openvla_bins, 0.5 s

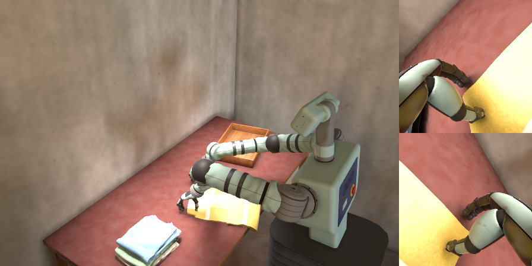R -1 245 1842, 9 87 48, -97 -3 24, 52, tips 13 7 104, 17 71 105, 3 72 105. L -46 350 1658, 11 87 47, 96 3 -27, 51, tips 13 -7 104, 18 -71 105, 3 -71 105. Base. Camera 1151, -2 -87 -50

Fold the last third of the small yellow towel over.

128 130 130 130 129 130 165 128 128 128 128 128 128 128 128 128 128 131 130 128 127 129 163 128 128 128 128 128 128 128 128 128 128 128 128
